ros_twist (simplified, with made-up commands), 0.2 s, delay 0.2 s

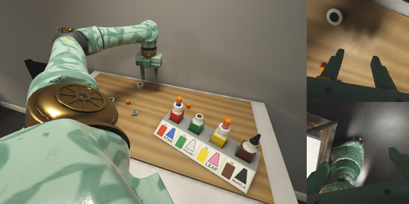R 366 -319 267, 0 1 -100, -22 -98 -1, 110. L 368 626 108, -1 0 -100, 78 -63 0, 50. Base. Head 63 42. Camera 113 75 497, 33 66 -67, 89 -45 0

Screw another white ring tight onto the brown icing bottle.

right_twist: {linear: {x: 0.000, y: 0.000, z: 0.000}, angular: {x: 0.00, y: 0.00, z: 0.00}}
right_gripper: {position: 0.110}
left_twist: {linear: {x: -0.029, y: 0.129, z: -0.084}, angular: {x: 0.03, y: 0.02, z: 0.20}}
left_gripper: {position: 0.050}
cmd_vel: {linear: {x: 0.000, y: 0.000}, angular: {z: 0.00}}
head: {pan: 0.00, tilt: 0.00}
